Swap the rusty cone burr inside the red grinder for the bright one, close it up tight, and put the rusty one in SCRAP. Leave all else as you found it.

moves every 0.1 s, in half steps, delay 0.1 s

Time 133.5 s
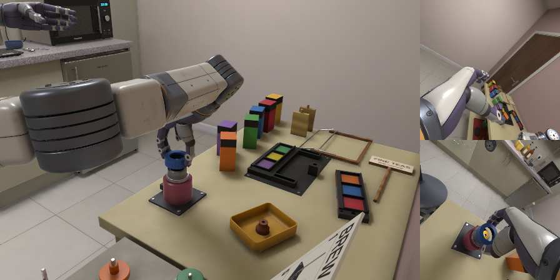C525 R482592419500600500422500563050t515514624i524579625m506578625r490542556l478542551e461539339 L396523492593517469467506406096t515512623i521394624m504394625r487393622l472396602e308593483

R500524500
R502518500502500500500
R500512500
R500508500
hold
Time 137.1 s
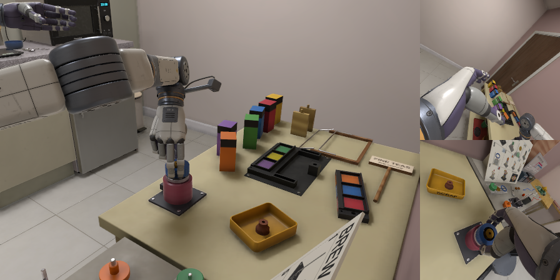C525 R482597419500600500500500400054t515511624i524581625m505580625r490543556l478542551e457532370 L396523492593517469467506406096t515512623i521394624m504394625r487393622l472396602e307593483

Rt500495500i499506500m501507500r500499503l501498505
Rr500498507l500499504
R500500498500494500500r500499505l500499503
R500500498500480500500r500500504l500500502
R500500500500462500500r500500502
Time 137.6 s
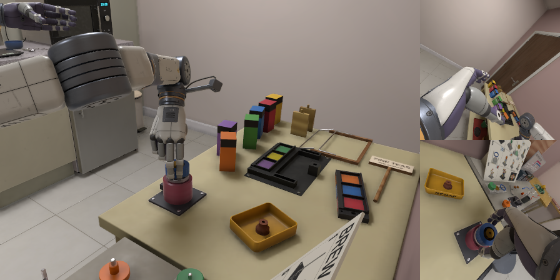C525 R482597419500600500500500400067t515506624i523587625m506588625r490541563l478540555e457532370 L396523492593517469467506406096t515512623i521394624m504394625r487393622l472396602e307593483

R500500500500438500500r500500502l501500502
R500500500500418500500
R500500500500398500500r500499501l500500502e507480442
R500500500500386500500
R500500500500378500500r500500501e508486412
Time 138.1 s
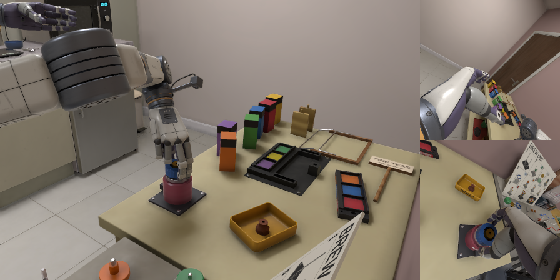C525 R482597419500600500558500419067t515506624i523587625m506588625r490540566l479540558e458528359 L396523492593517469467506406096t515512623i521394624m504394625r487393622l472396602e307593483

R500500498500376500500e512514394
R498500500500378500500l501499501e514548380
R500500498500378500500
R502500498500378500500
R502500498500380500500
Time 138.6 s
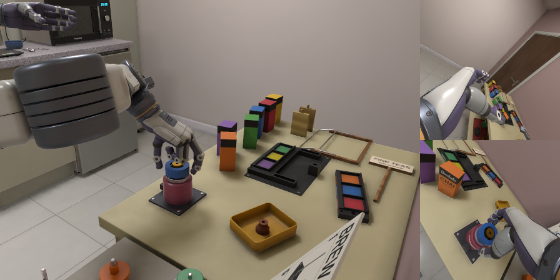C525 R482597419500600500600500495067t515506624i523587625m506588625r490540566l479539560e460534338 L395523492593517469467506406096t515512623i521394624m504394625r487393622l472396602e308593483

R500498500502382500500
R502500500502386500500
R502500500502396500500e485522446
R504500500502404500500
R502498500502408502500
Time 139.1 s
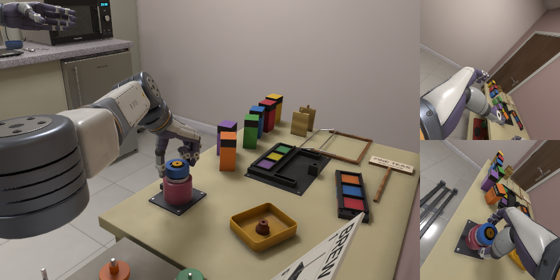C525 R482597419501600500557500582067t515506624i523587625m506588625r490540566l479539560e456543316 L396523492593517469467506406096t515512623i521394624m504394625r487393622l472396602e308593483

R502500500500408502500
R502500500500408500500
R502502500500404500500e513514534
R500500500500398500500
R500502500500390500500t500506500i500495500m500495500
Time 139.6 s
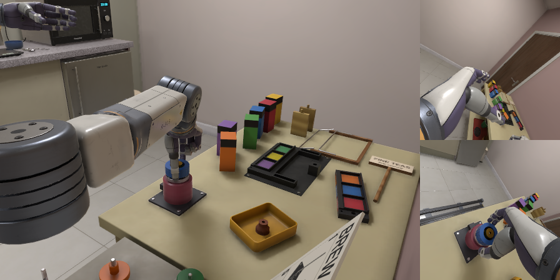C525 R482597419500600500494500600067t515506624i523587625m506588625r490540566l479539560e457545319 L396523492593517469467506406096t515512623i521394624m504394625r487393622l472396602e308593483

R500500502500382500500
R500500502500384500500t499506500i500495500m500495500
R498500502500394500500t499505500i500495500m500495500
R500500500500412500500t500504500i500495500m500495500
R500500500500434500500t500504500i500495500m500495500
